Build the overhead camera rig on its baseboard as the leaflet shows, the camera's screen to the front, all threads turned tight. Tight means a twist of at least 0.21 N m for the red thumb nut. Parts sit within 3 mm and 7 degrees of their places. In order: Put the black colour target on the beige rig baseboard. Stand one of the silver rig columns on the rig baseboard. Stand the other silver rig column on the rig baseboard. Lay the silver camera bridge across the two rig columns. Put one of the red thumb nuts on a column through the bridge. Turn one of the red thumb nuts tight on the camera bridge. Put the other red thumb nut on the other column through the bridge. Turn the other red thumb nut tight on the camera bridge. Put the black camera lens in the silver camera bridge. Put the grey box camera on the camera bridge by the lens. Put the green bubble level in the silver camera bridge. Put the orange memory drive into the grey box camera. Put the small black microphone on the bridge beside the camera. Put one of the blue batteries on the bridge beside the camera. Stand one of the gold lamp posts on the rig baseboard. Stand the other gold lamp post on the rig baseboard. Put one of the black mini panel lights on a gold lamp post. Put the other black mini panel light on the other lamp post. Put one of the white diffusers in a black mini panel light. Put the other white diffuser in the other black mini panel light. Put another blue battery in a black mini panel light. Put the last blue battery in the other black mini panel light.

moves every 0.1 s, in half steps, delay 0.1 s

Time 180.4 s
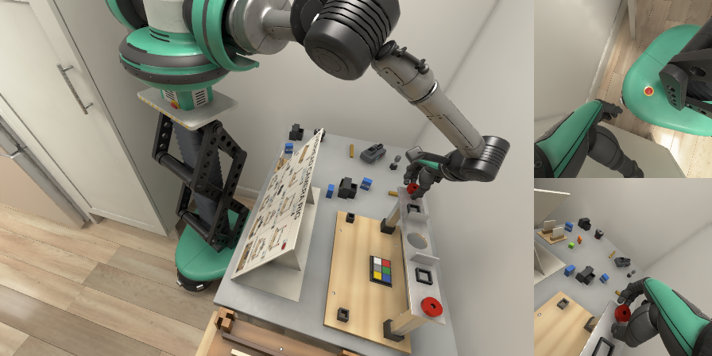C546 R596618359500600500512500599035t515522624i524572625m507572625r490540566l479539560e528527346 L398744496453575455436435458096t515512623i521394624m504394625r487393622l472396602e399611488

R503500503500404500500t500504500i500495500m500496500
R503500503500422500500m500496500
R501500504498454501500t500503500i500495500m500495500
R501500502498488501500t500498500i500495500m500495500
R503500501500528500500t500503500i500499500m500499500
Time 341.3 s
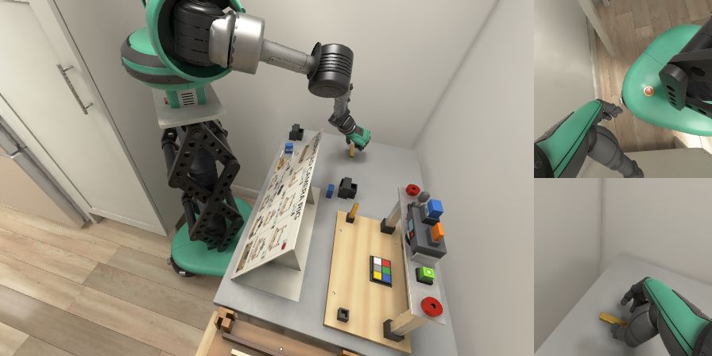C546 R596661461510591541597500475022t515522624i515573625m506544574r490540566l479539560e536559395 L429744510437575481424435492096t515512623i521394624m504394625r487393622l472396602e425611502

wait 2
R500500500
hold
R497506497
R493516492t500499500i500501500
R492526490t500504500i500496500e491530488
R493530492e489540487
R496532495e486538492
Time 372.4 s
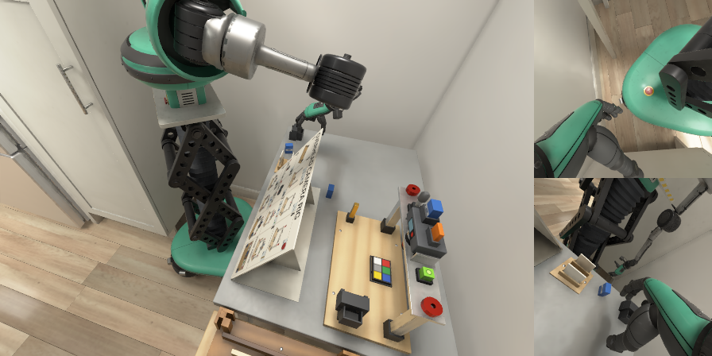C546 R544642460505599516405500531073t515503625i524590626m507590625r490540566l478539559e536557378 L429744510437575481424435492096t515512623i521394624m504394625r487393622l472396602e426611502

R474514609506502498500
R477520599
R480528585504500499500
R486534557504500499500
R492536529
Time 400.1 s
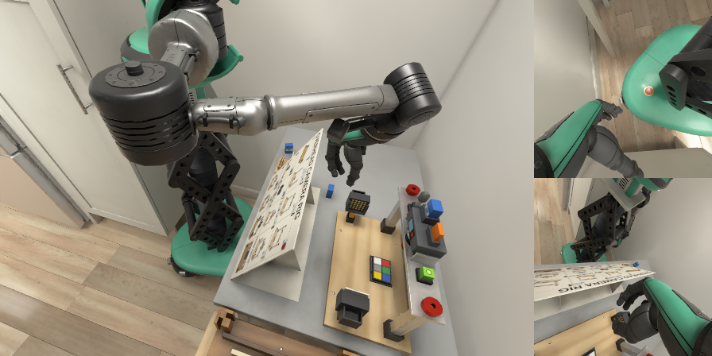C546 R540592347516598486460520589025t515527625i524567626m506567625r490540566l479539560e466539315 L429744510437575481424435492096t515512623i521394624m504394625r487393622l472396602e426611502

R480500618495478504500e553498503
R480500618493476505500e565498507
R480500618493476505500e578498512
R478500618495478504500e587500520
R478500618495478504500
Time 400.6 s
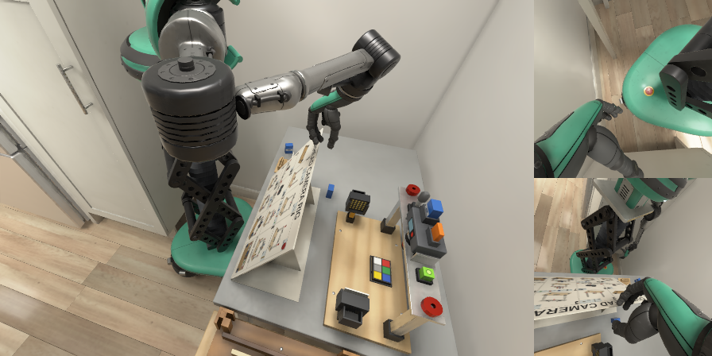C546 R534592377516597483442523578025t515527625i524567626m506567625r490540566l479539560e480539316 L429744510437575481424435492096t515512623i521394624m504394625r487393622l472396602e427611502

R477500616493478505500
R479500616493478505500
R480500618495478504500
R480502618494478502500
R479508616493478503500
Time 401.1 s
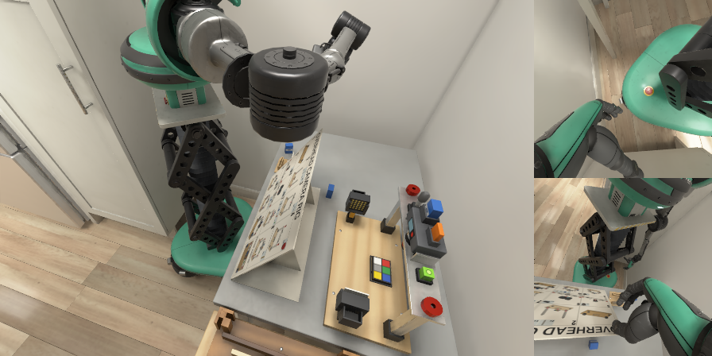C546 R528592409516597479425525562025t515527625i524567626m506567625r490540566l479539560e514539333 L429744510437575481424435492096t515512623i521394624m504394625r487393622l472396602e426611502

R478526609493476505500e595504605
R479548601493474505500 Le500500500
R485576577493476503500
R491598553493478503500
R495610526495480504500
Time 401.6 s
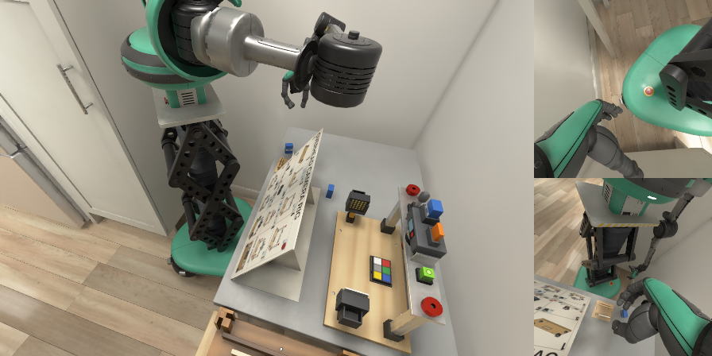C546 R523602432517595475414526544025t515527625i524567626m506567625r490540566l479539560e531542354 L429744510437575481424435492096t515512623i521394624m504394625r487393622l472396602e426611502

R499616509497482503500
R502618499496484501500
R501616497496484501500
R503606497496486501500e502538533
R506594498498490501500
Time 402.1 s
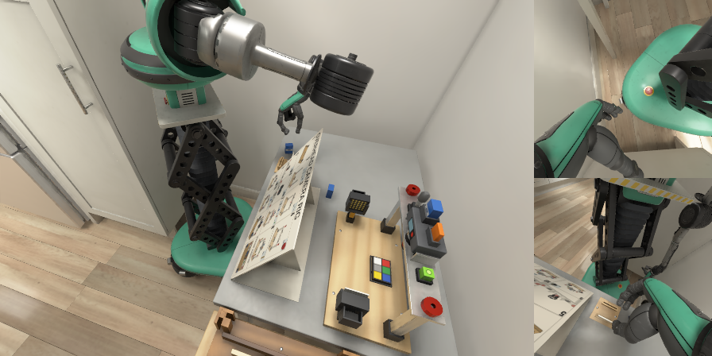C546 R523631436518595473408525529025t515527625i524567626m506567625r490540566l479539560e534554366 L429744510437575481424435492096t515512623i521394624m504394625r487393622l472396602e426611502

R508572499499494498500
R506552498500496500500
R506528498
hold
hold
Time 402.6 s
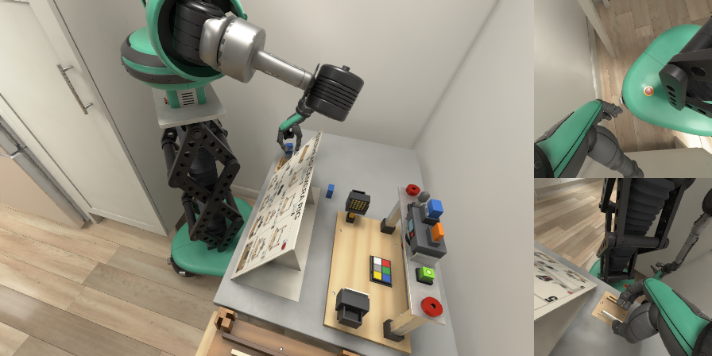C546 R524648436518594473406525523025t515527625i524567626m506567625r490540566l479539560e534561372 L429744510437575481424435492096t515512623i521394624m504394625r487393622l472396602e426611502

hold
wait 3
R502510493502500499500
R503520486t500504500i500496500m500498500
R507528484502500499500t500506500i500494500m500496500
R508530488502500499500i500494500
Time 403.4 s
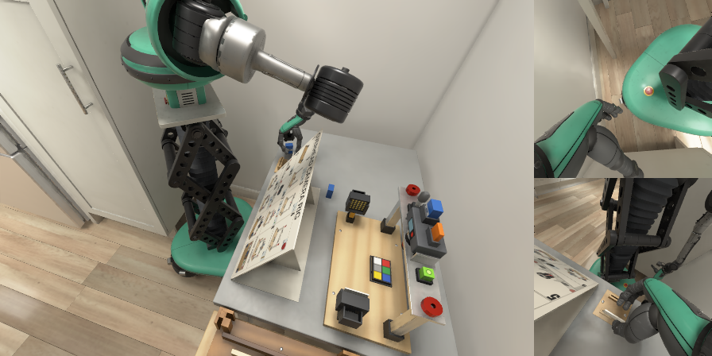C546 R524650434519595474406525524024t515527625i524566626m506567625r490540566l479539560e533561371 L429744510437575481424435492096t515512623i521394624m504394625r487393622l472396602e426611502

R508530493t500505500i500494500m500495501
R507526497t500505500i500494500m500495501
R504516500t500505500i500494500m500495500
Rt500505500m500494500
Rt500505499i500499499m500494499
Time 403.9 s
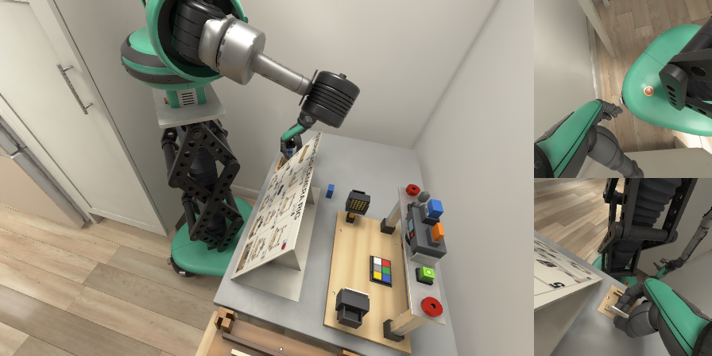C546 R526657433519595474406525524008t515536625i524558626m506559626r490540566l479539560e532564371 L429744510437575481424435492096t515512623i521394624m504394625r487393622l472396602e426611502

Rt500505500m500499500
Rt500501500i499496499m500498499
Rt500505498i499493499m500495498r500500499l500500499
Rt501511495i498490497m499492496r500500497l500500497
Rt501516493i498488496m499490495l501500497
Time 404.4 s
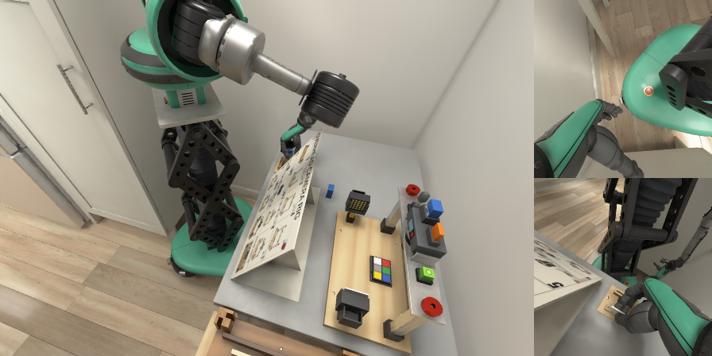C546 R526657433519595475406525524001t515541624i524556626m507557626r490540566l479539559e532564371 L429744510437575481424435492096t515512623i521394624m504394625r487393622l472396602e426611502

Rr500500497
Rt502514494r500500497l501501497
hold
Rr500500497
R504496499r500500497l500500498
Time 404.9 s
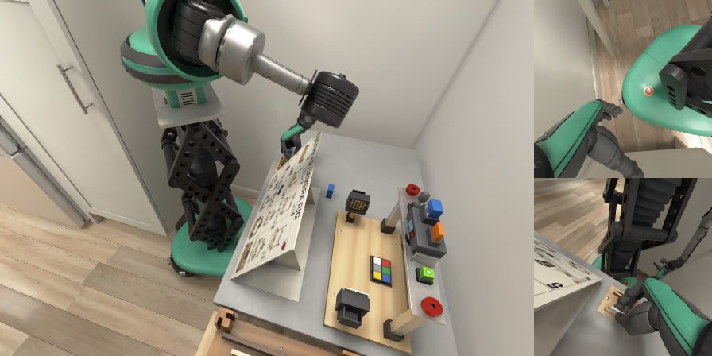C546 R526657433519595475406525524000t516541623i525555626m506556625r490540561l479540555e532564371 L429744510437575481424435492096t515512623i521394624m504394625r487393622l472396602e426611502

R504478499
R504458499r500501497l500500498
R508440499
R513432495500498500500t501516494m500493497l500501498
R531424490501492502500
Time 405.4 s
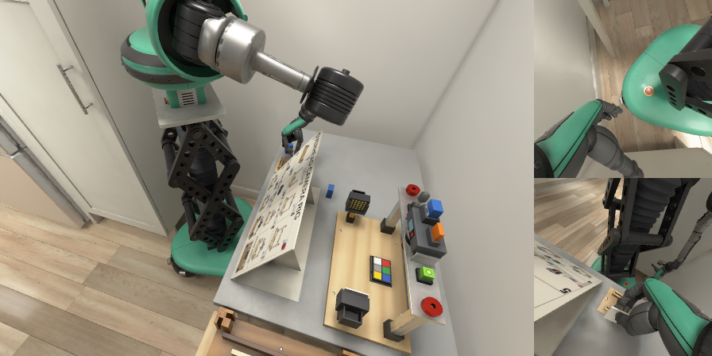C546 R527648432519595475406525524000t515541623i525554626m506555625r490540558l479540552e533561369 L429744510437575481424435492096t515512623i521394624m504394625r487393622l472396602e426611502

R551420482499486503500t502514495r500501499l500501499
R565416479497482503500
R570414477497482503500
R571412474497482503500r499502499l500501500e507456495
R571412472496480501500
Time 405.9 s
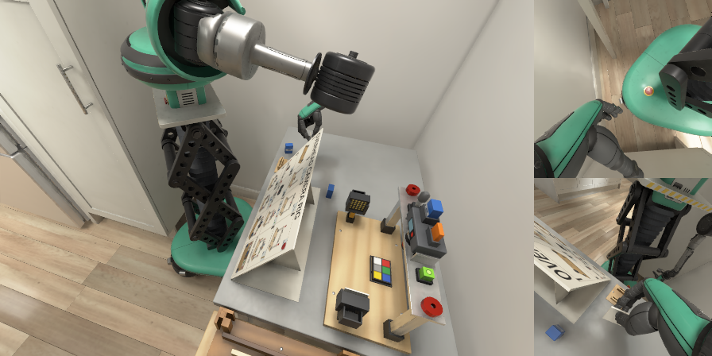C546 R543625427521595477403523510000t516542623i525554626m507555625r490542556l478541551e534549364 L429744510437575481424435492096t515512623i521394624m504394625r487393622l472396602e426611502

R569416469496476501500
R569420462497472503500
R567428452495468504500
R564438445495464504500
R556452439493462505500e496470491
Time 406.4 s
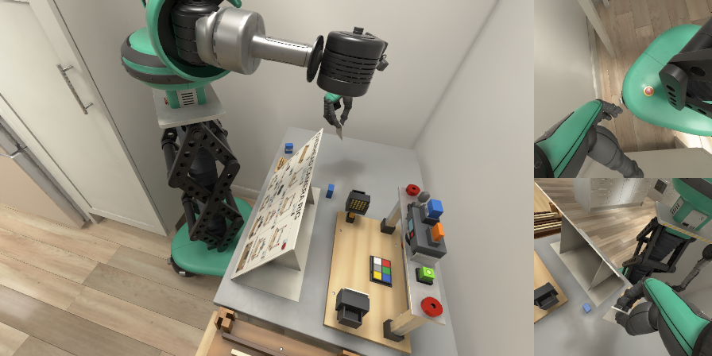C546 R559607418523595481403521487000t516542623i525554626m507555625r490543556l478542551e535542363 L429744510437575481424435492096t515512623i521394624m504394625r487393622l472396602e425611502

R549464438493460505500e496462489
R543472436495460504500e492462486
R539478435495460504500e490474480
R537480436495462504500
R535480437495462504500
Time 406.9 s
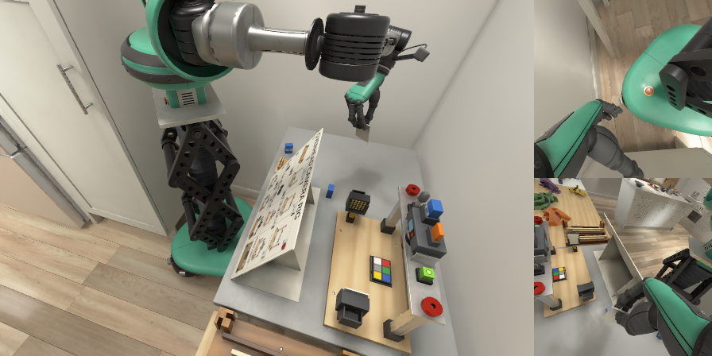C546 R571599402525596486413516453000t516542623i525554626m507555625r490543556l478542551e533534359 L429744510437575481424435492096t515512623i521394624m504394625r487393622l472396602e426611502

R531484436495460504500
R526492434495460504500
R517502433495460504500
R508510432495460504500
R495522433495460504500
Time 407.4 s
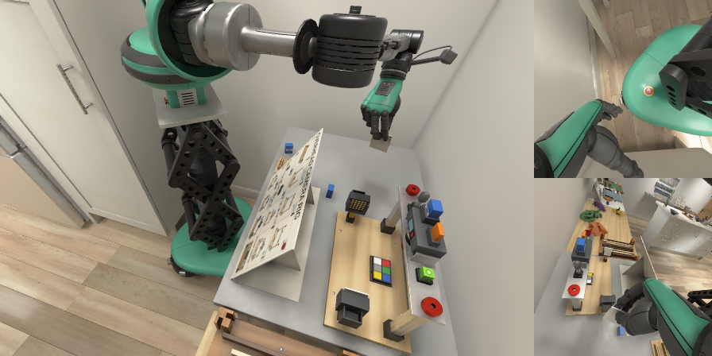C546 R578597386525597492434511426000t516542623i525554626m507555625r490543556l478542551e528533351 L429744510437575481424435492096t515512623i521394624m504394625r487393622l472396602e426611502

R484534431495462504500
R470550430495462504500
R462560431495462504500
R463568439497468503500
R469568454497476503500
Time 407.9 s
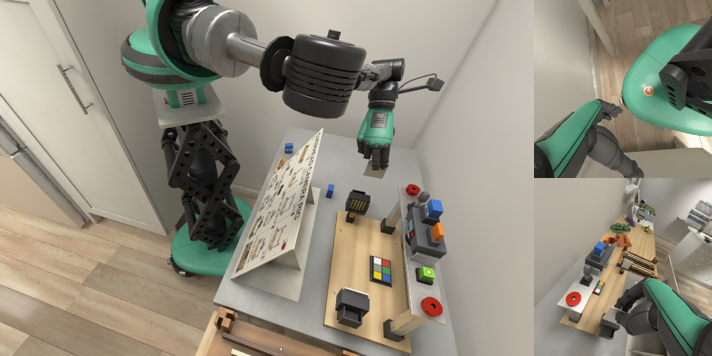C546 R571610367523597498465506407000t516542623i525554626m507555625r490543556l478542551e515538334 L429744510437575481424435492096t515512623i521394624m504394625r487393622l472396602e426611502

R481560473499486503500
R490546487498492501500
R498526494
hold
R500500500
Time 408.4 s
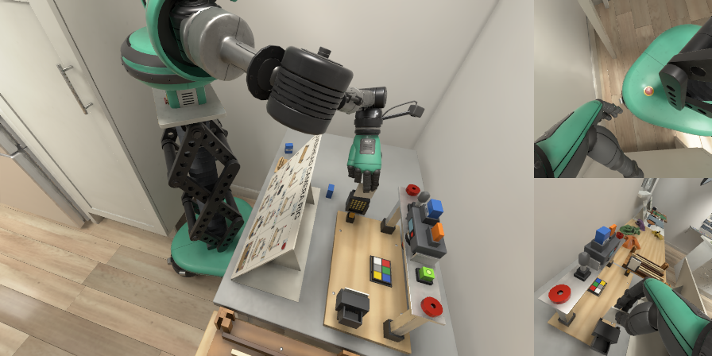C546 R568620363522598499472505404000t516542623i525554626m507555625r490543556l478542551e512540332 L429744510437575481424435492096t515512623i521394624m504394625r487393622l472396602e426611502

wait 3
Rt503513495i497490496m498492496
hold
hold
R500504504496504501500
R503506507493506505500
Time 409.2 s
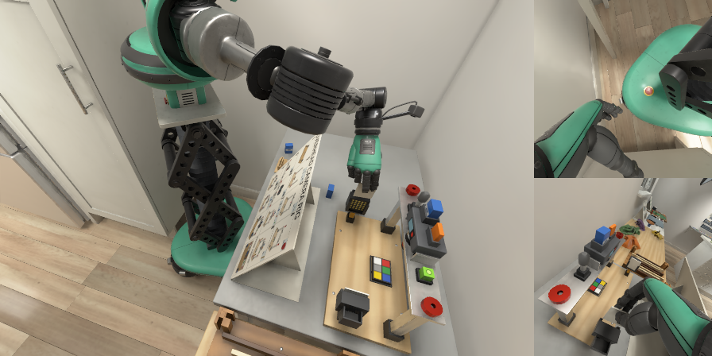C546 R568620363522598499472505404000t516542623i524554626m506555625r490543556l478542551e512540332 L429744510437575481424435492096t515512623i521394624m504394625r487393622l472396602e426611502

R504510509490508506500e531494529
R506510509490510506500 Le500500500
R504510509491510506500
R501512508491508506500
R500514506
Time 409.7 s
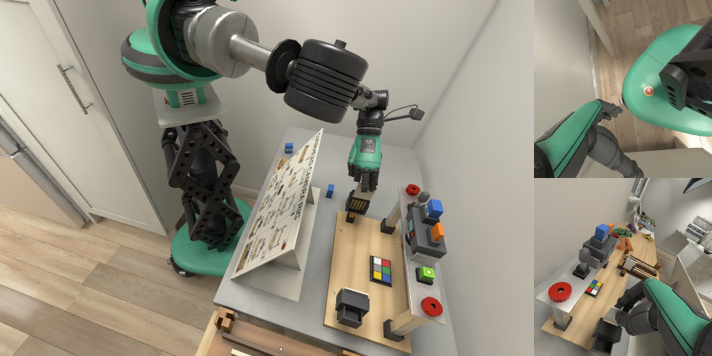C546 R569623365517598490465496406000t516542623i524554626m506555625r490543556l478542551e519540338 L429744510437575481425435492096t515512623i521394624m504394625r487393622l472396602e426611502

R502518506
R501518504
R498518501
R499520496
R498524494m500494498
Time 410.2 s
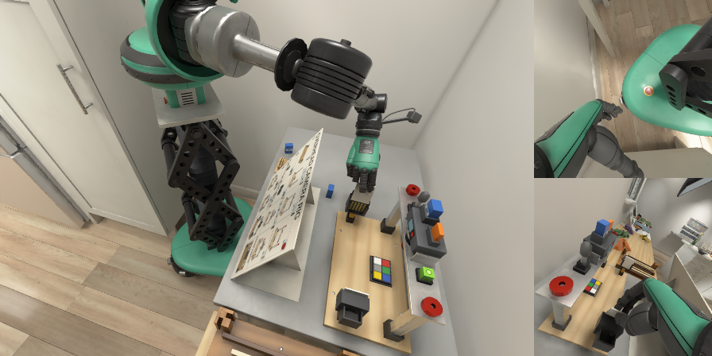C546 R569625366516598487463494407000t516540624i524552625m505554624r490543556l478542551e522541342 L429744510437575481424435492096t515512623i521394624m504394625r487393622l472396602e426611502

hold
Rt501517494i498493497m500496499
hold
R498500501
R500500500t501515494i497491496m500494497
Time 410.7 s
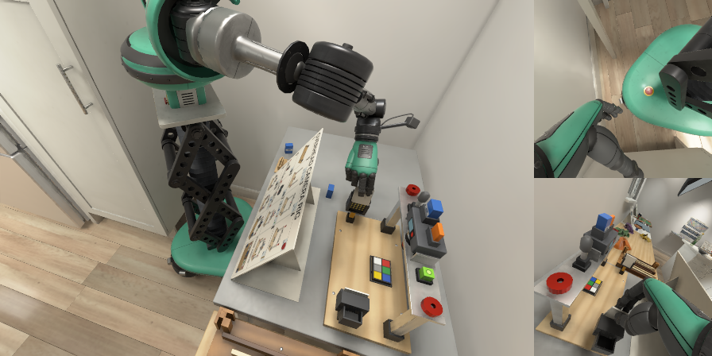C546 R569628365516598487463494407000t516540624i524553625m506554625r490543556l478542551e523542342 L429744510437575481424435492096t515512623i521394624m504394625r487393622l472396602e426611502

hold
hold
hold
R500510500
R500522500
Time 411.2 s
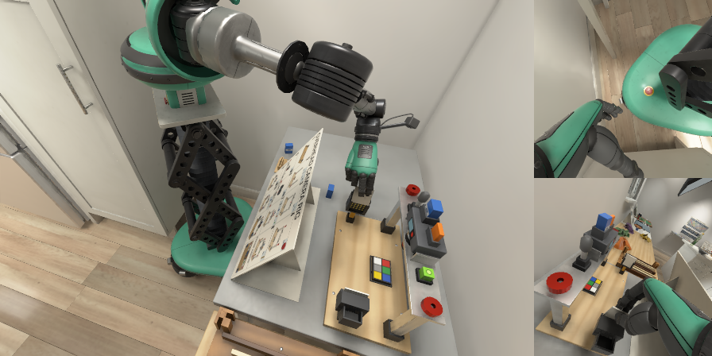C546 R569628365516598487463494407000t516540624i523553625m506554625r490543556l478542551e522542342 L429744510437575481424435492096t515512623i521394624m504394625r487393622l472396602e426611502

R500530500
R500530500
R500518500
hold
hold
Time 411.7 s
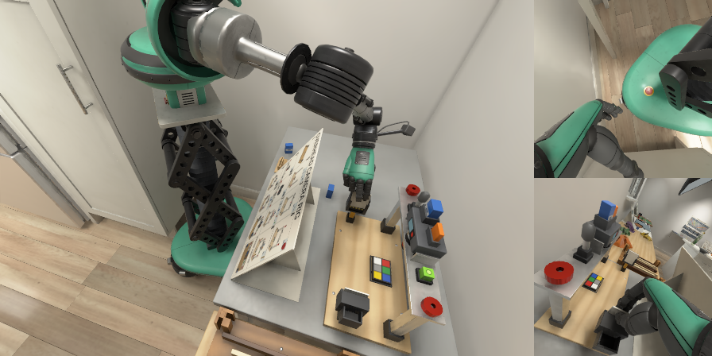C546 R569634365515598487463494407000t516541624i523553625m506554625r490543556l478542551e524544344 L429744510437575481424435492096t515512623i521394624m504394625r487393622l472396602e426611502

R500498500
hold
hold
Rt500515494
R500500500
R500504500496500501500
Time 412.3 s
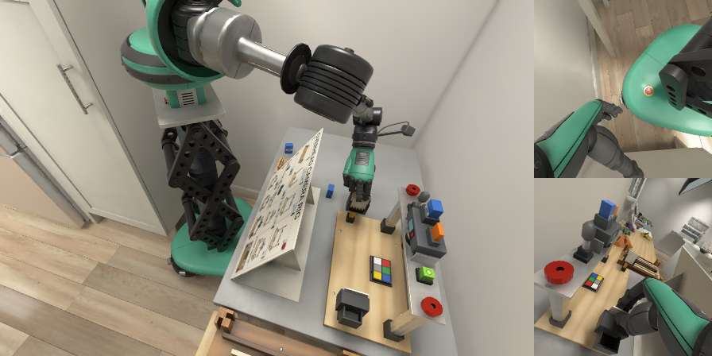C546 R569634365515598487463494407000t515540624i523553625m506554625r490543556l478542551e524544344 L429744510437575481424435492096t515512623i521394624m504394625r487393622l472396602e426611502

R500510500494500500500
R500510500
R500506500498500501500t500510497i499494498m500495498
Rt500503499i500497499m500498499
R502504499t500499500i500500499m500500499
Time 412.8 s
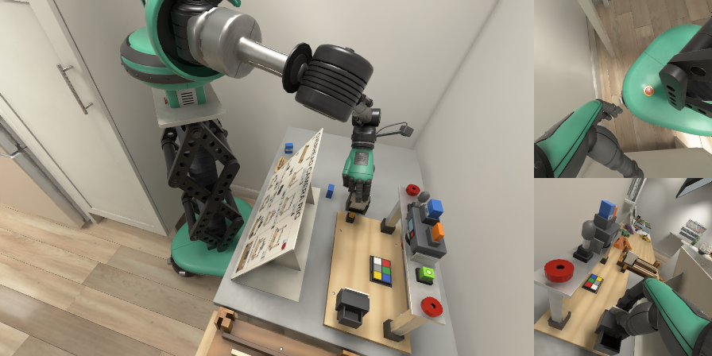C546 R569635365515598484463491408000t515541624i523554625m506555625r490543556l478542551e525544345 L429744510437575481424435492096t515512623i521394624m504394625r487393622l472396602e426611502

R500502500t500498500i500501500m500501500
Rt500497500i499501500m500501500
Rt500496500i499502500m500502500
Rt500494501i500504500m500504500r500499501l500499501
Rt500492501i500505500m500504500r500499502l500500503
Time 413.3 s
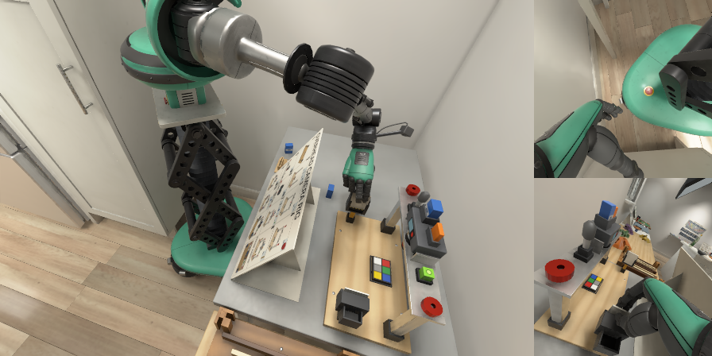C546 R569635365515598484463491407002t515540623i523556626m507557625r490543556l478542551e525544345 L429744510437575481424435492096t515512623i521394624m504394625r487393622l472396602e426611502

R500500500t499491502i501504500r500498506l501498505
R500488500t499490502r500499504l501499503
R500474500t499491502r501497504l501498505
R502466499t500497501r500498503
R500466500t500502500r500499503
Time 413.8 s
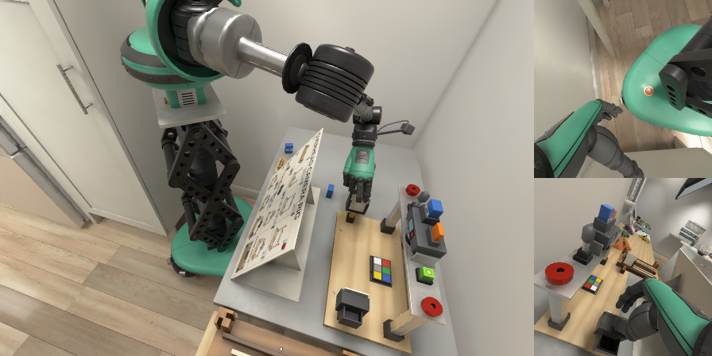C546 R569632365515598484463491407017t514529625i523561625m507561625r490540562l479539557e524543344 L429744510437575481424435492096t515512623i521394624m504394625r487393622l472396602e426611502

R498476501t501504499r500500502l500500502
hold
Rr500501502
Rt500501500
hold
Rt499496502i500507502m499497497
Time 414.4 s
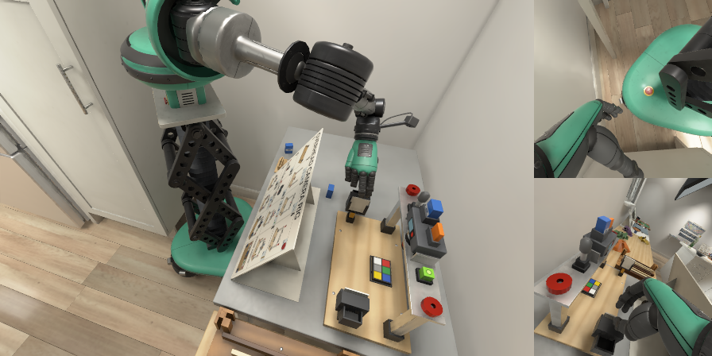C546 R569628365515598484463491407014t515533624i523561625m507561625r490540566l478539560e523542343 L429744510437575481424435492096t515512623i521394624m504394625r487393622l472396602e426611502

R500500500t499482503i498521503m498486485
Rt499467501i495535501m499481466
Rt501462497i496536497m501486457
Rt501471496i495525495
Ri496511496m501500484
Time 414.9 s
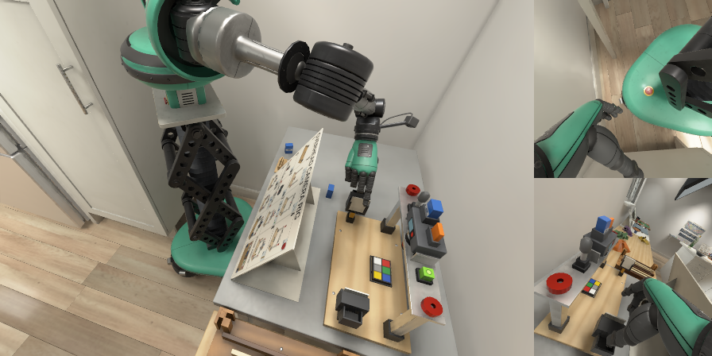C546 R569628365515598484463491407062t515494625i519601626m506542581r490540566l478539560e523542343 L429744510437575481424435492096t515512623i521394624m504394625r487393622l472396602e426611502

Ri496505498
Rm500501496
Rm500502497
R501500504
R504500520500506500500
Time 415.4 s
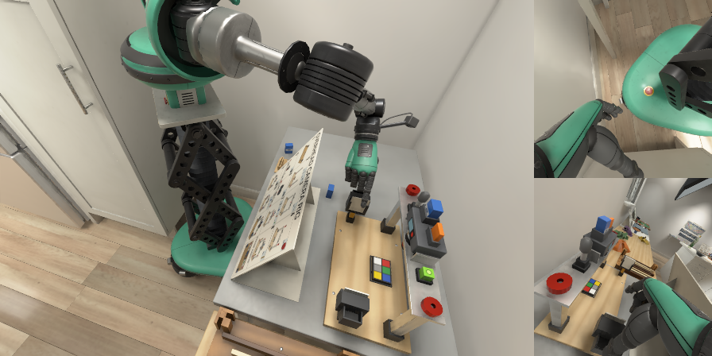C546 R569628365515598484463491407072t515488623i515606624m506544574r490540566l478539560e523542343 L429744510437575481424435492096t515512623i521394624m504394625r487393622l472396602e426611502

R505500541500512500500t500502501i500497501e527498535
R509500567501518497500t500507501i500492501e537500556 Le500500500
R511500588500524496500t500511501i500489501
R508500602500530496500t500513501i500488501
R502504609501532497500i500487500
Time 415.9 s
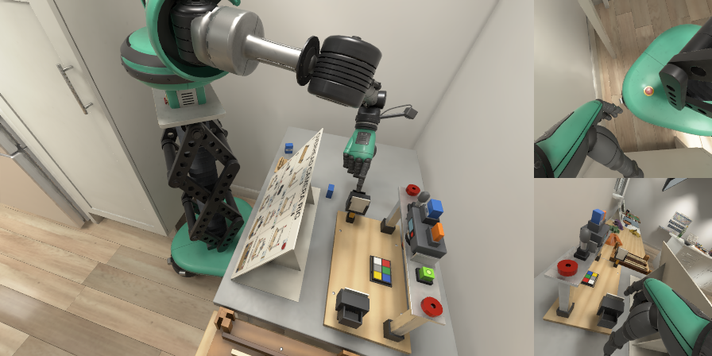C546 R571628380514597482450492414060t515495624i515596625m506544574r490540566l478539560e530543353 L429744510437575481424435492096t515512623i521394624m504394625r487393622l472396602e426611502

R494506612501532497500i500487500
R486508611501532497500t500503498i500496500
R478510609500532496500t500508499i500496500
R474512609500534496500t499500500i500497500e513510587
R469514607502534495500t500504500i501489499m500500499r500500499l501500499e508508585 Le500500500
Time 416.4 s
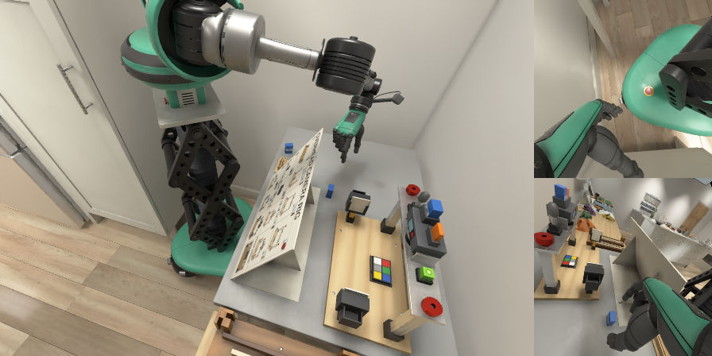C546 R568630408511597478427493432041t515508624i515584625m506544574r490540566l478539560e537549375 L429744510437575481424435492096t515512623i521394624m504394625r487393622l472396602e426611502

R463514603502534495500t500503500i500499500m499500500r500500501l501500500
R455518599503532497500t500503500m500499500r500500501
R449522593501532497500t500504500m500500501r500500501
R441526590501532497500
R434528584503530497500
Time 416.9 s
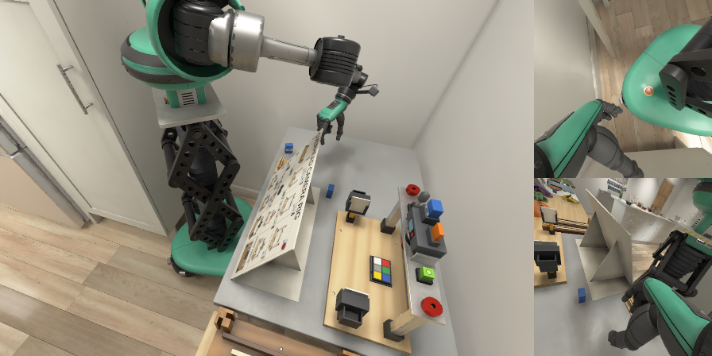C546 R555635436507597475409496459036t515511625i515581625m506544575r490540566l479539560e537555397 L429744510437575481424435492096t515512623i521394624m504394625r487393622l472396602e426611502

R429532577503528497500
R425534570501526497500
R420538566501526497500
R418540560501526497500
R426544553503522497500
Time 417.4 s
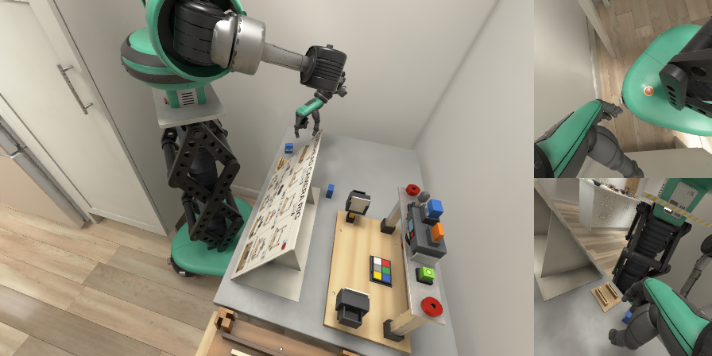C546 R535644454503596473402498483036t515512625i515581625m506544575r490540566l479539560e533563405 L429744510437575481424435492096t515512623i521394624m504394625r487393622l472396602e426611502

R440546543501518497500
R462546528501512497500
R480540514502506499500
R493524505
hold
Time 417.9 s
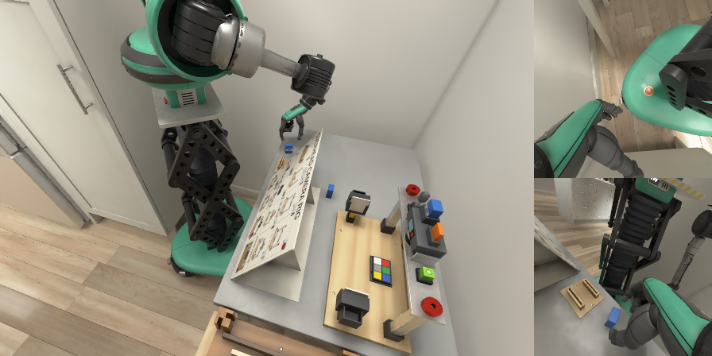C546 R525654461502596474400500492036t515512625i515581625m506544575r490540566l479539560e529568410 L429744510437575481424435492096t515512623i521394624m504394625r487393622l472396602e426611502

hold
hold
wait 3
R496510495
R493522492t500502500i500497500
R492530490500502500500t500508500i500492500
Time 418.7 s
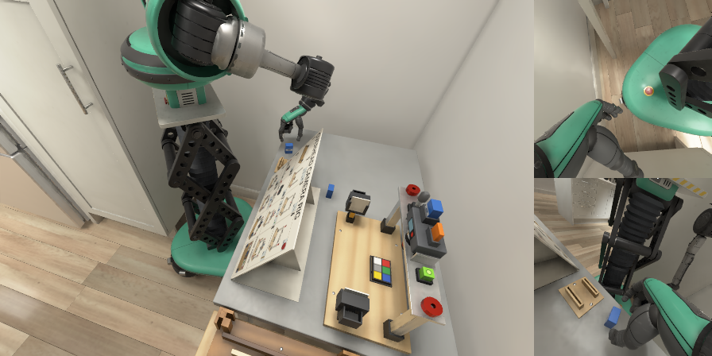C546 R525656460502597474400500492036t515512625i515581625m506544575r490540566l479539560e529569410 L429744510437575481424435492096t515512623i521394624m504394625r487393622l472396602e426611502

R495532493t500512500i500488500
R499532496t500511500i500488500
R499528498t500511500i500488500
R500516500t500509500i500495500
Rt500502499i500497499m500500499
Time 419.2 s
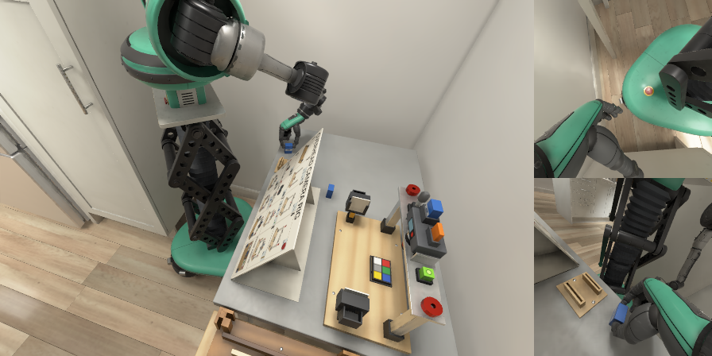C546 R524663459502597474400500493017t515524625i515568626m506544575r490540566l479539560e526573411 L429744510437575481424435492096t515512623i521394624m504394625r487393622l472396602e426611502

Rt501509497i502490497m500500497r500500498l500500498
Rt501516495i503482494r500500497
Rt501519495i503481494m500500497l500500497
Rt501520495i502480494m500500497r500500497
Rm500500497r500500497l501500497
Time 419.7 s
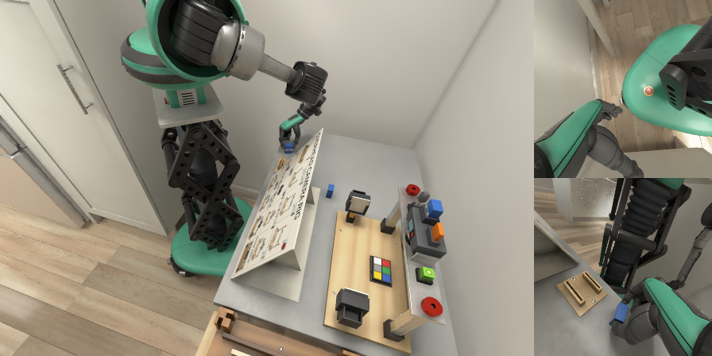C546 R524664459502597474400500493015t515525624i516567625m506544571r490540563l479539557e526574412 L429744510437575481424435492096t515512623i521394624m504394625r487393622l472396602e426611502

Rm500500497r500500497
Rt502520494m500500497r500500497l501501498
Rm500500497r500500497l500500498
hold
Rm500500497r500501497l500500498
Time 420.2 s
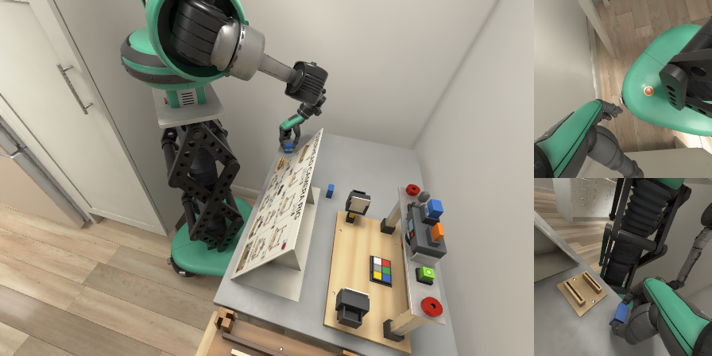C546 R524664459502597474400500493015t515525624i515567625m507544567r490540559l479540554e526574412 L429744510437575481424435492096t515512623i521394624m504394625r487393622l472396602e426611502

R500496500
R500480500
R500458500m500501498r499501499l500501499
R500436500500506500500
R500422500500516500500
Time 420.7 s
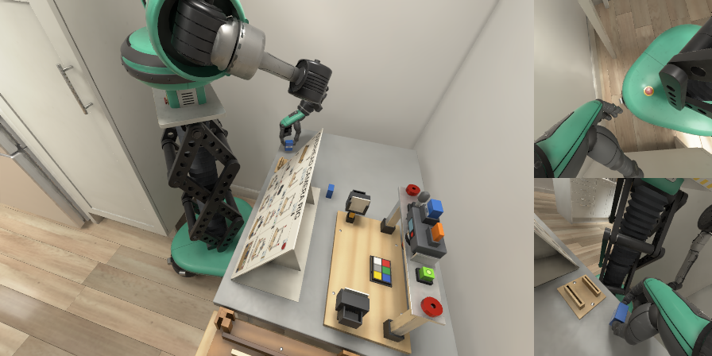C546 R524658459502597474400500493015t515526624i515567625m507545563r490541557l479540552e528572410 L429744510437575481424435492096t515512623i521394624m504394625r487393622l472396602e426611502

R500406500500526500500r500502499l500501499
R502394499500536500500
R502386499501540502500
R502386499501540502500
R502386499499540503500
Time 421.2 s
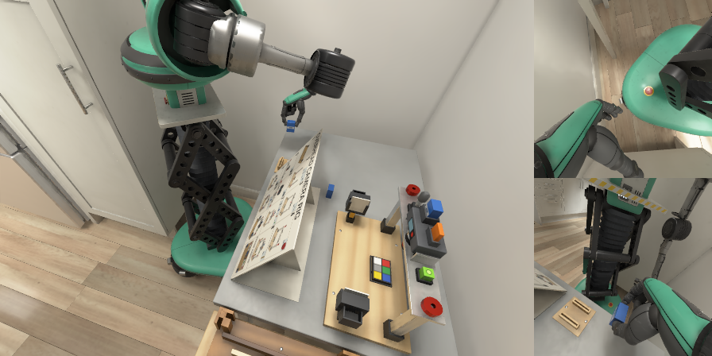C546 R524632459495597475402500520016t515526624i515567625m507545563r490543556l478542551e536560395 L429744510437575481424435492096t515512623i521394624m504394625r487393622l472396602e426611502

R502388499498542501500
R502388499500542500500
R501388497501540502500
R503394490501540502500
R503404480501540502500
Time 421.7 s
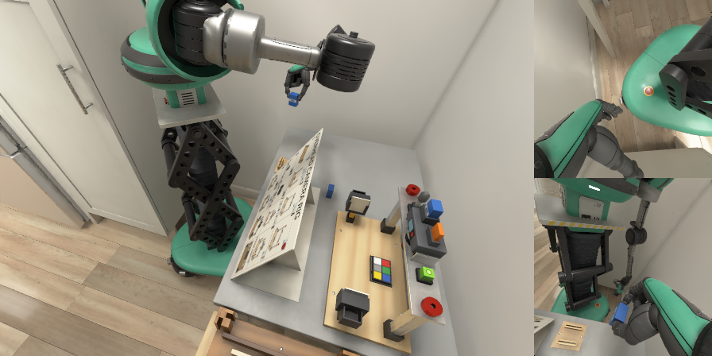C546 R524604459487597478415500553015t515526624i515567625m507545563r490543556l478542551e538548380 L429744510437575481424435492096t515512623i521394624m504394625r487393622l472396602e426611502

R505418464501540502500t501519495
R507430448499540503500
R511448425498540501500
R514462409500540500500
R514478394500538500500
